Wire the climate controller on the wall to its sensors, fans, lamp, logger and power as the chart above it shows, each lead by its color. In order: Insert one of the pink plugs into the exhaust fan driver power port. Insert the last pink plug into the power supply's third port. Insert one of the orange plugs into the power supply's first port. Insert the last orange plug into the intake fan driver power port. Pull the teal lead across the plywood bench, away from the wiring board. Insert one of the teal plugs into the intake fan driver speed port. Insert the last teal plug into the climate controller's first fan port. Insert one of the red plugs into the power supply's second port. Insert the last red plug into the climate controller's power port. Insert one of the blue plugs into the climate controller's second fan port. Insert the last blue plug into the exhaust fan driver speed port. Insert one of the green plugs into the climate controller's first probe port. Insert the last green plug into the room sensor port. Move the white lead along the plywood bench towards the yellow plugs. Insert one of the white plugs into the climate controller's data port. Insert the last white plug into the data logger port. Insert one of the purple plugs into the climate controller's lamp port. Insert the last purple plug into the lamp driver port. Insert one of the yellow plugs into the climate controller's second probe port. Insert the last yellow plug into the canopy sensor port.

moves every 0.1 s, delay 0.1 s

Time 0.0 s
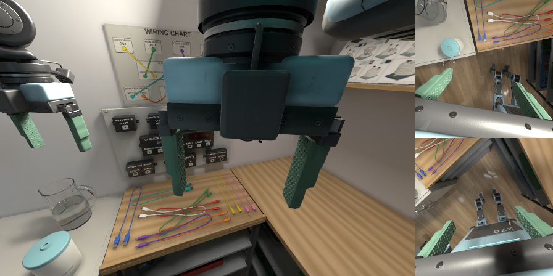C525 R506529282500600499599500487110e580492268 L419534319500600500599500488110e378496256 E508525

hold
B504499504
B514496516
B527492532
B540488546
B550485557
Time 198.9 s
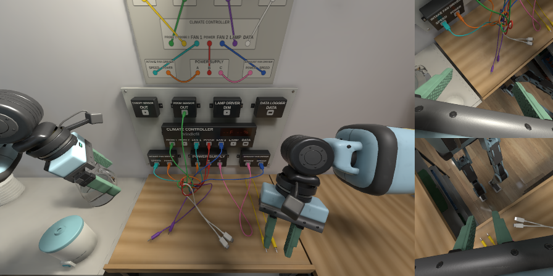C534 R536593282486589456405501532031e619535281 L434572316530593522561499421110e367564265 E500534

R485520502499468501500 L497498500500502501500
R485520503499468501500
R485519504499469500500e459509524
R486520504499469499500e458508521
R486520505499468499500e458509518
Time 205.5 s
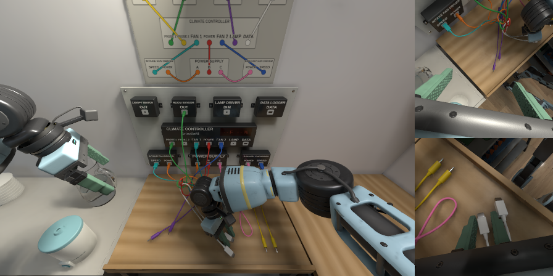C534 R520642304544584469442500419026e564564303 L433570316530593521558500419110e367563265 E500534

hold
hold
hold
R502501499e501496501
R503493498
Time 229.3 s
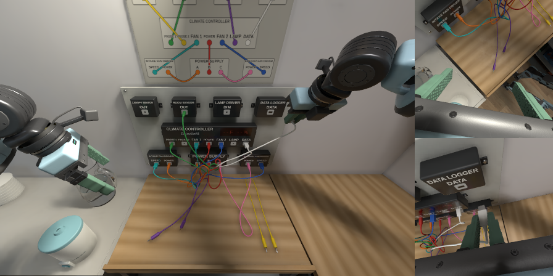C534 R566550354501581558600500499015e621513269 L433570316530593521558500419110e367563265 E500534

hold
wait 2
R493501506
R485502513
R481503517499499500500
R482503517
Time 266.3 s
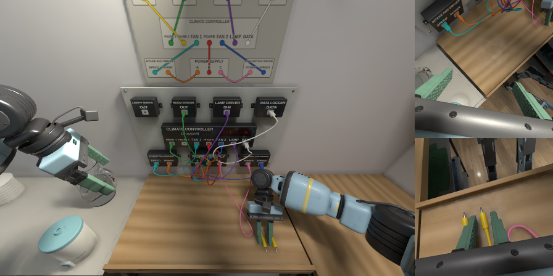C534 R549642301497572431400500506024e603582285 L433570316530593521558500419110e367563265 E500534

R500505501
hold
hold
R500503502
R500502504501500500476
R500501504
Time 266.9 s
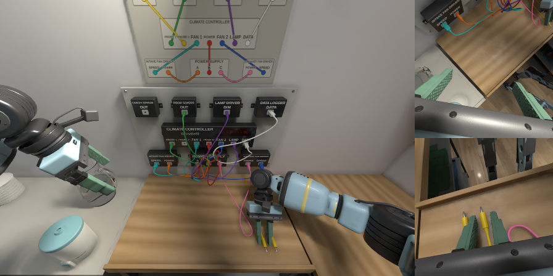C534 R549642301497572431400501505024e602582286 L433570316530593521558500419110e367563265 E500534

hold
hold
R500500501
R500491500e504491503
R499479500e508482504
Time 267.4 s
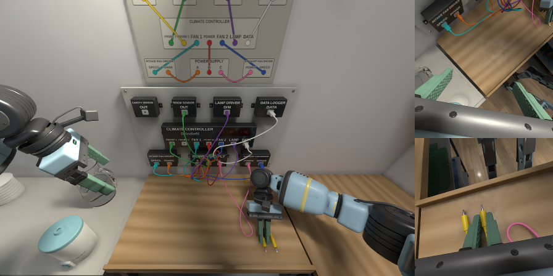C534 R549642302497572431400501505010e602582286 L433570316530593521558500419110e367563265 E500534

R498469499500503500500e510480503
R495464496500506500500
R487466491500514500500
R479470486500522500500
R475474484500528501500
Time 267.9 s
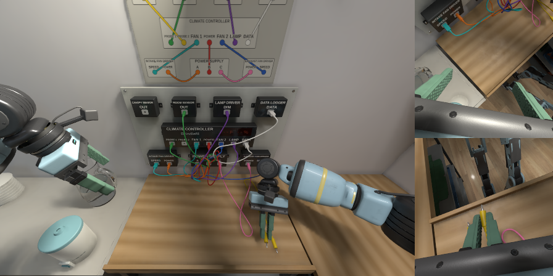C534 R544625299487573433402501520010e608573286 L433570316530593521558500419110e367563265 E500534

R473477484500530501500
R472478486500531501500
R472479490500531501500
R473481497500532501500
R474483502499532500500
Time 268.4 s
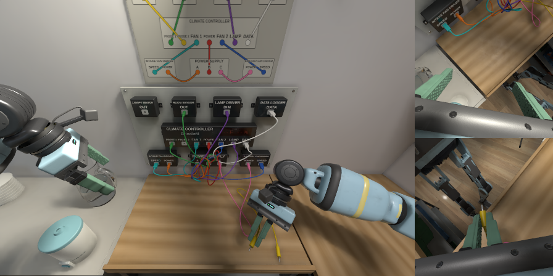C534 R530613292454574451428500569010e619571277 L433570316530593521558500419110e367563265 E500534

R475484506499531500500
R475486509500531500500
R476487512501531501500
R477487514500531501500e500492503
R478487515500531500500
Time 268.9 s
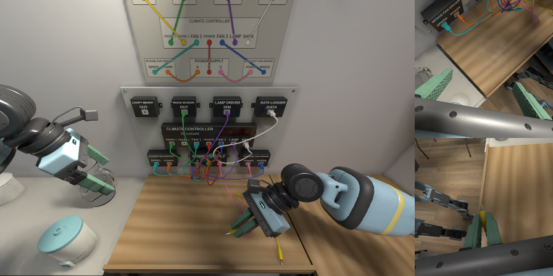C534 R517605297435574485478500597010e623569274 L433570316530593521558500419110e367563265 E500534

R478488517500531500500
R478488518500531500500
R479489519499531500500
R479489521500531500500
R480489522500531500500
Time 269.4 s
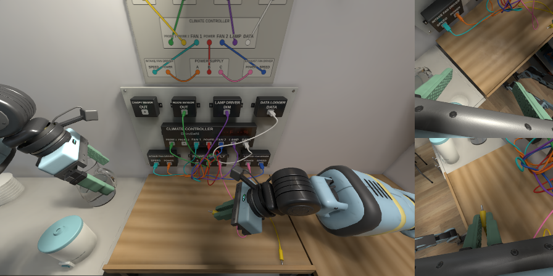C534 R505599306438575522534500594010e616568281 L433570316530593521558500419110e367563265 E500534

R481489522500532500500
R481490522500532500500
R481490521499531500500
R482490521499531500500e448495523
R483490520500532500500e447488521
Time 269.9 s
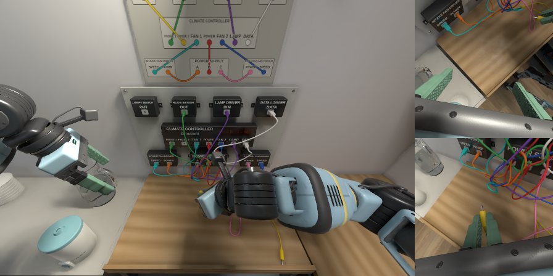C534 R494593318460576552579500561010e594571294 L433570316529593521558500419110e367563265 E500534

R483491520500531500500e446487517
R481490525499530500500e445489512
R480489531499528500500
R481490535499522500500
R483492538500515500500
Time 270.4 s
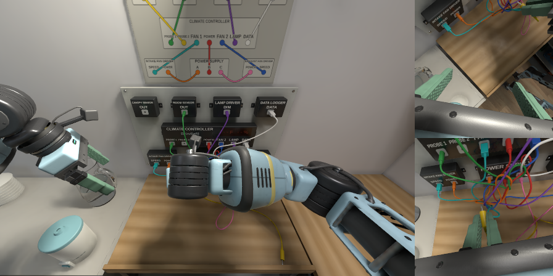C534 R484588332493576565599500511010e565565302 L433570316529593521558500419110e367563265 E500534

R485493541500508500500
R487495540500503500500
R490496533e488490500
R493498524e492491500
R496498513
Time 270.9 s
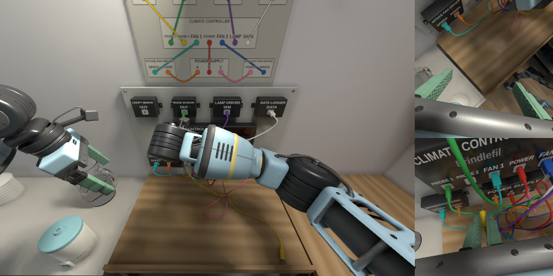C534 R477585351501576565600499499010e552560303 L433570316530593521558500419110e367563265 E500534

hold
hold
hold
hold
hold
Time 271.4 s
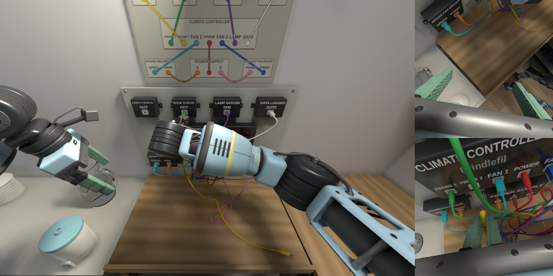C534 R477585353501576565600499500010e551558303 L433571316530593521558500419110e367563265 E500534

R497502510501500500500
R495502519502500500500
R494502522502499500500
R496501520502499500500
R498500516
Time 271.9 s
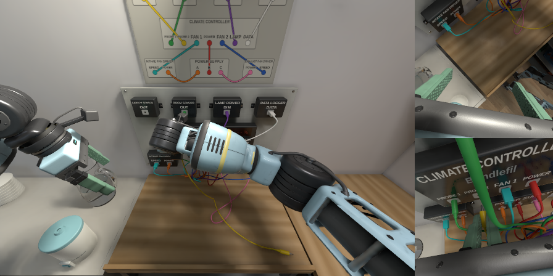C534 R475586361501575567600499500010e548558302 L433571316530593521558500419110e367563265 E500534

R499500512
R500500510
R500500510
R501500512
R500501512
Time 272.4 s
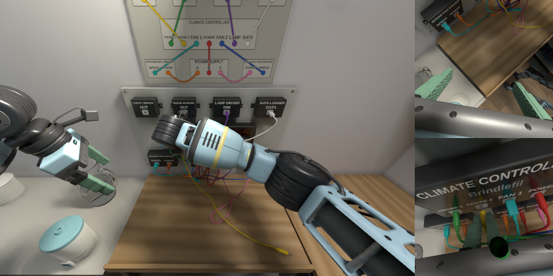C533 R474586367501574567600499500010e545557303 L433570316530593521558500419110e367563265 E500534

R500501508
hold
hold
hold
hold
R500501509
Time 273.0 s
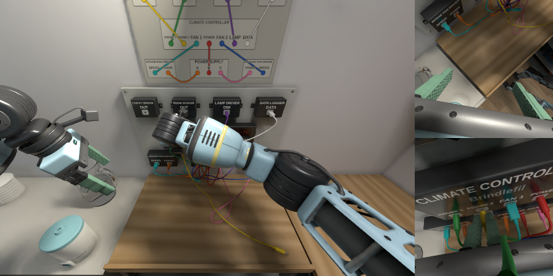C533 R474586368501575567600499500010e544557303 L433570316530593521558500419110e367563265 E500534

R501501512502500501500
hold
hold
R500501506
R500501503501500500500
R501501501
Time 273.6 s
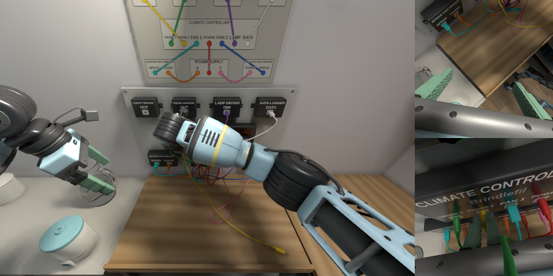C533 R474586369500574567600500500010e544557303 L433570316530593521558500419110e367563265 E500534

R501501499
hold
R500501499
hold
hold
R500501499499500500513
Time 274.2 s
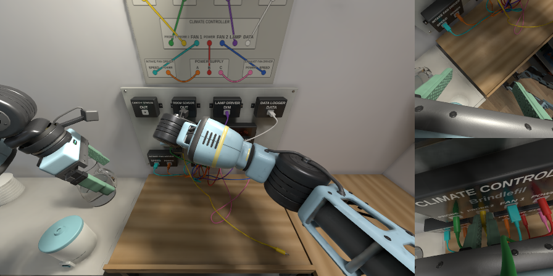C534 R474586368500574568600500500010e545557302 L433570316530593521558500419110e367563265 E500534

hold
R500500499
hold
R500495496
R500488489e505492502
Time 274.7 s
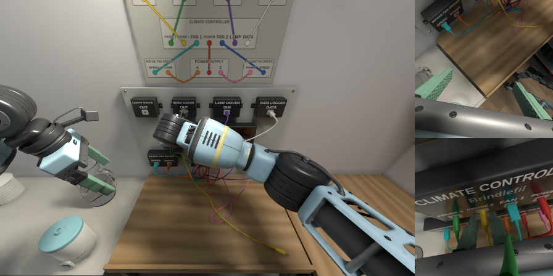C534 R474586368500574567600500500023e545557302 L433570316530593521558500419110e367563265 E500534

R500481480
R501478473
R500479463
R499482452
R499484443e503493501
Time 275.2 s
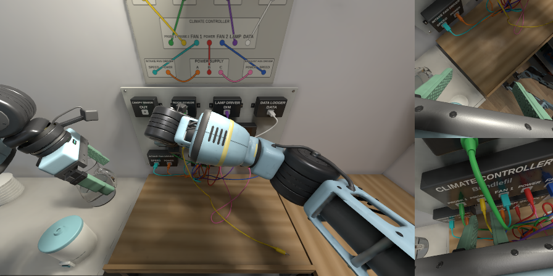C534 R475576356500574567600500500023e548554303 L433570316530593521558500419110e367563265 E500534

R499485439e504477502
R501488439500496500510e509463502
R505492440500490499500e516456500
R511498449499483499500e528460499
R516506464498475499500e543480500
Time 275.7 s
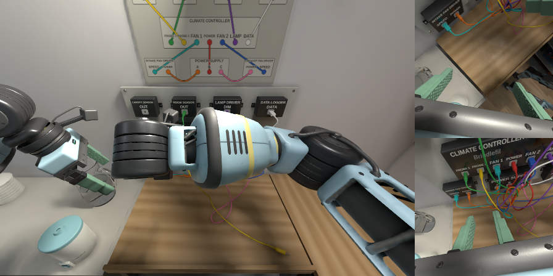C534 R475569325495573568600500507033e553540304 L433570316530593521558500419110e367563265 E500534

R519512478498470499500e555503501
R520514485499468500500e557521498
R520514487499468500500e558527494
R520514487500468500500e558523488
R520514486500468499500
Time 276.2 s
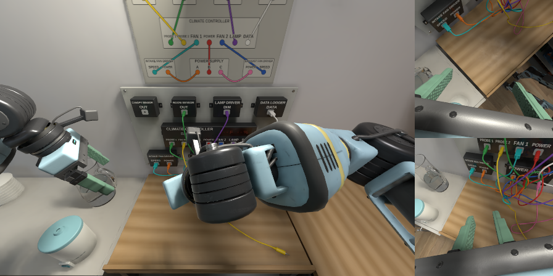C534 R485574311462574555582500557033e579542302 L433570316530593521558500419110e367563264 E500534

R520513486500468499500
R521514486499469500500
R521514486499469500500
R522514485500468499500
R522514485501468499500
